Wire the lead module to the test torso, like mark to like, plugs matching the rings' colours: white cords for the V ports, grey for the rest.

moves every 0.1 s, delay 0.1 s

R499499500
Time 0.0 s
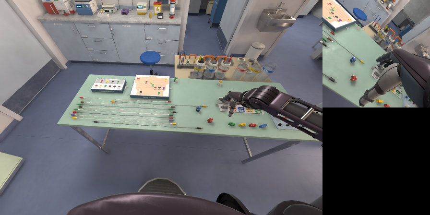C554 R579620335500600500506500600081t513490603i518589604m503590605r489590602l476588586e613566254 E504554

Rm500499500
Ri498500500m500484499r500491501l500498501
Ri496500500m500463488r500464495l502480506
R498500499i496500500m501452468r502446473l505455497
Ri497500500m502463463r502455456l506448474
Rm502483472l504465460
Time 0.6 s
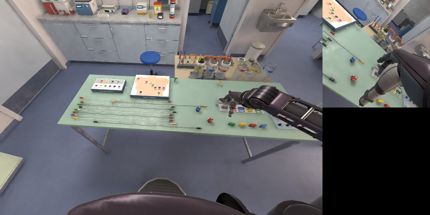C554 R579620335500600500507500600065t513490603i514589604m504546586r490544589l479556590e613566254 E504554

hold
Rm500498494l500499486
Rm500499496r500500498l501500498
Rr500500498l501500498 B502502502
B507506506
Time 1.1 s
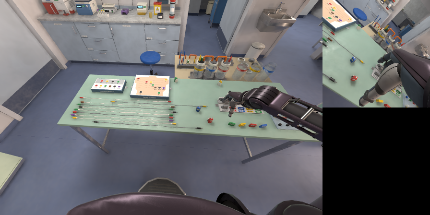C554 R579620335500600500506500600061t513489603i513589604m505536564r491533559l482532553e613566254 E504554

Rr500500498 B513511512
Rl500500499 B520517518
B526522524
Rr500500499 B531528529
B536532534
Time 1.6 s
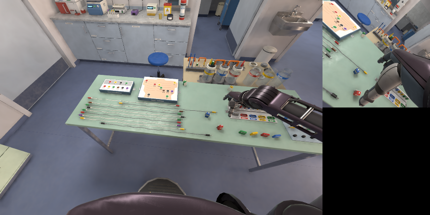C554 R579620335500600500506500600061t513489603i513589604m505536563r491533557l482532550e614566252 E504554

Rr500501499 B540536538
B544539541
B548543544
R498500502 B549544546
B550546548
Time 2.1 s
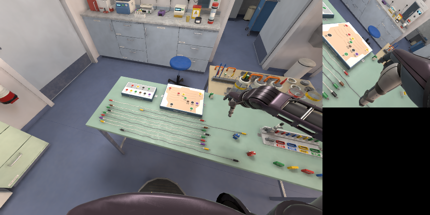C554 R579620335500600500506500600061t513489603i513589604m505536563r492534556l482532550e615566249 E504554

B551547549
B550546548
B549545547
B548543545
B545541542
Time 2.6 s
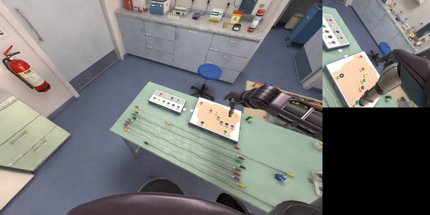C554 R579620335500600500506500600061t513489603i513589604m505536563r492534556l482532550e615566249 E504554

B541536538
B538533535
B533529531
B527524526
B521518520
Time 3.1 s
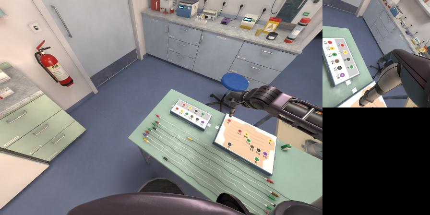C554 R580620334500600500507500600061t513489603i513589604m505536563r492534556l482532550e613565253 E504554

B515513514
B508507507
hold
hold
hold
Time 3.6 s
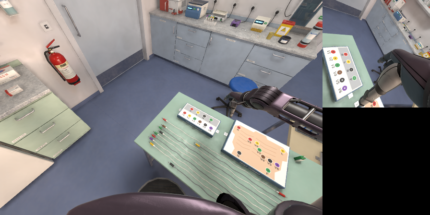C554 R580620334500600500507500600061t513489603i513589604m505536563r492534556l482532550e613565253 E504554

hold
hold
R498501501
R499505499e500505499
R500512498e500512499
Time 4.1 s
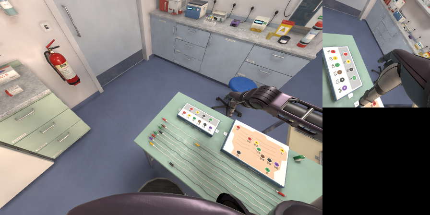C554 R580621335500600500506500600061t513489603i513589604m505536563r492534556l482532550e613565254 E504554

R499519499e500518499
R499521500e500518500
R498520500e500518500
R499518500e500518499
R499515500e500517500
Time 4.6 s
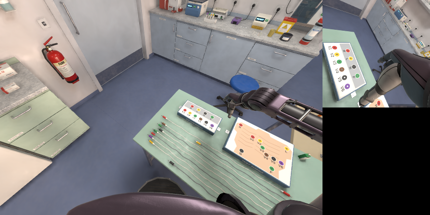C554 R579622335500600500506500600061t513489603i513589604m505536563r492534556l482532550e612565254 E504554

R499518499e500518500
R499518499e501518499
R499519500e500521500
R499520500e500522499
R499520499e500520499
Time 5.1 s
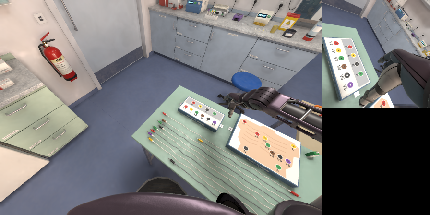C554 R580622335500600500506500600061t513489603i513589604m505536563r492534556l482532550e612565254 E504554

R499518499e500518500
R498518500e500519500
R498515500e500519500
R499510500e501514499
hold
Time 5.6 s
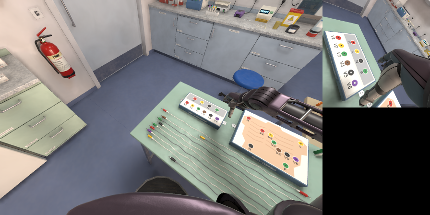C554 R579621335500600500506500600061t513489603i513589604m505536563r492534556l482532550e612565254 E504554

hold
hold
hold
hold
E495500
E476498
